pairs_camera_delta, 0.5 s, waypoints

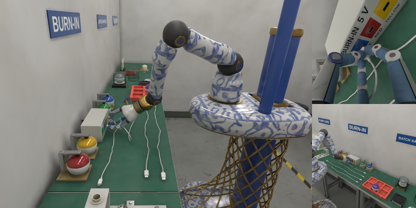R -219 100 1028, -84 51 16, 54 77 35, 5, tips 0 -4 142, 14 2 146, -13 1 146. Base. Camera 535, 4 -93 -37

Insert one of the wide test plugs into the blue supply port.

position x=-4 y=+3 z=+0 grip=-5 thumb thumb_x=+0 thumb_y=+1 thumb_z=-1 index index_x=-17 index_y=-4 index_z=-8 middle middle_x=+18 middle_y=-4 middle_z=-9 | base forward=+0 left=+0 turn_left=+0.0
